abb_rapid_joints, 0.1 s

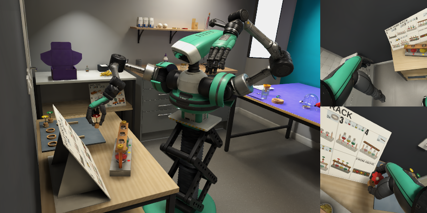R joints 121 49 -114 107 -116 74 -76, 572 -200 155, 12 15 -98, 80 -60 1, 18, tips 15 29 124, 23 62 125, 6 62 125, -10 43 56, -22 41 51. L joints 19 125 34 101 121 -88 28, 370 304 485, 0 0 -100, -100 0 0, 96, tips 15 12 123, 21 -106 124, 4 -106 125, -13 -107 122, -28 -104 102. Torso joints 254. Base. Camera 1289 770 656, -74 -59 -32, -64 77 5
T_ROB_R: MoveAbsJ [120.7,49.0,-114.0,107.3,-115.8,74.1,-76.4], vmax, fine, tool0;
T_ROB_R: g_MoveTo 18.0;
T_ROB_R: Set_thumb [14.8,29.3,123.7];
T_ROB_R: Set_index [23.1,62.2,124.9];
T_ROB_R: Set_middle [5.9,62.3,124.5];
T_ROB_R: Set_ring [-9.8,42.7,56.0];
T_ROB_R: Set_little [-21.9,41.4,51.3];
T_ROB_L: MoveAbsJ [18.7,124.6,34.3,101.1,121.4,-88.4,28.3], vmax, fine, tool0;
T_ROB_L: g_MoveTo 96.0;
T_ROB_L: Set_thumb [15.0,12.0,123.1];
T_ROB_L: Set_index [21.1,-105.7,124.2];
T_ROB_L: Set_middle [4.0,-106.2,125.3];
T_ROB_L: Set_ring [-12.6,-106.9,121.5];
T_ROB_L: Set_little [-28.2,-104.4,102.2];
Set_torso [254.4];
Set_base [0.0,0.0,0.0];

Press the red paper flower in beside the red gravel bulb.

T_ROB_R: MoveAbsJ [119.9,43.4,-110.9,104.8,-112.8,71.5,-81.8], vmax, fine, tool0;
T_ROB_R: g_MoveTo 3.2;
T_ROB_R: Set_thumb [16.8,45.9,118.7];
T_ROB_R: Set_index [21.8,53.0,122.0];
T_ROB_R: Set_middle [6.2,53.9,120.9];
T_ROB_R: Set_ring [-9.8,42.9,55.7];
T_ROB_R: Set_little [-21.3,40.6,52.1];
T_ROB_L: MoveAbsJ [18.7,124.5,34.3,101.1,121.3,-88.4,28.3], vmax, fine, tool0;
